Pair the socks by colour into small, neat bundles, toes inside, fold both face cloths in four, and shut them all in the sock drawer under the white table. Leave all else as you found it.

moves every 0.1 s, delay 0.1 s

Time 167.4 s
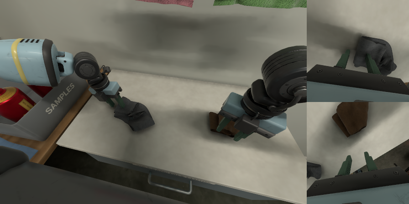C550 R560584289500600500582500442039e628523253 L462607329523597501594478476047e387527289 E512550

hold
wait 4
L500501500
L501503500
L501504500
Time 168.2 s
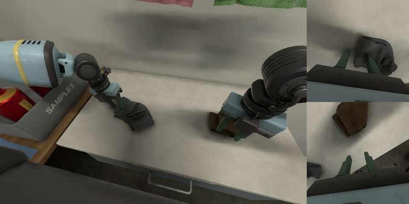C550 R560584289500600500582500442039e628523253 L462608328524597502594478476047e388528289 E512550

L501503500
L500503500
L501503500500500500492
L502504500
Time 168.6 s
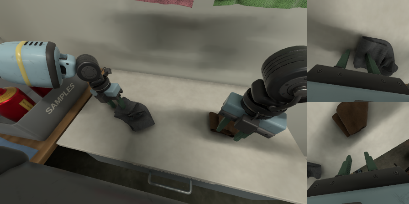C549 R560584289500600500582500442039e628523253 L462609329523597502594478476047e388528289 E512550

L504503499500500500489
L506503499
L506502499500500499492
L506502499
